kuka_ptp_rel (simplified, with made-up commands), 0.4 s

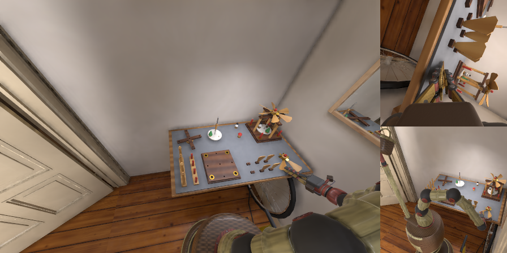R joints 71 24 42 84 73 65 103, 435 -438 42, 81 31 -50, 32 48 82, 2. Torso joints 176. Base. Camera 55 186 829, 69 2 -72, 2 -100 0

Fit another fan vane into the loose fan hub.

PTP_REL {A1 0.00, A2 0.01, A3 -0.04, A4 0.01, A5 -0.08, A6 0.00, A7 0.13}
GRIP(16.7)
